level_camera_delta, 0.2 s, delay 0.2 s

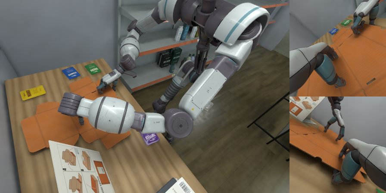R -157 763 708, -27 94 -22, -74 -34 -58, 28, tips 25 24 133, 25 92 135, 8 54 93. L -264 734 497, 1 100 -1, 52 -2 -85, 91, tips 21 -2 153, 30 -114 155, 6 -114 155. Base. Camera 1562, 10 73 68, 99 -14 0

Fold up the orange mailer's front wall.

R501501500500500500501t500500501i500500501m500500499 L547480522500492500504t500502500i500498500m500499500 B500500500
